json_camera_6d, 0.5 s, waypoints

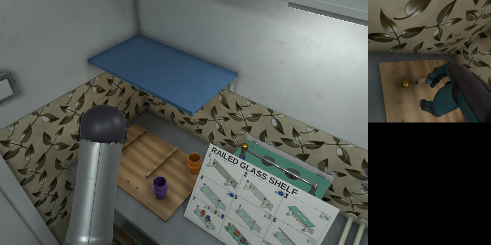R -283 113 1175, 0 74 68, -12 -67 73, 34, tips 15 22 125, 23 72 126, 6 72 126, -10 40 66, -21 40 59. Base. Camera 1834, 0 -74 -68
{"arm": {"position": [-0.283, 0.113, 1.175], "rotation": [-0.992, 0.081, -0.095, -0.124, -0.671, 0.731], "gripper": 0.034, "thumb": [0.015, 0.022, 0.125], "index": [0.023, 0.072, 0.126], "middle": [0.006, 0.072, 0.126], "ring": [-0.010, 0.040, 0.066], "little": [-0.021, 0.040, 0.059]}, "base": [0.000, 0.000, 0.000]}

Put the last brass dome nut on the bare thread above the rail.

{"arm": {"position": [-0.332, 0.129, 1.211], "rotation": [-0.988, 0.104, -0.117, -0.157, -0.670, 0.726], "gripper": 0.034, "thumb": [0.015, 0.022, 0.125], "index": [0.023, 0.072, 0.126], "middle": [0.006, 0.072, 0.126], "ring": [-0.010, 0.040, 0.066], "little": [-0.021, 0.040, 0.059]}, "base": [0.000, 0.000, 0.000]}
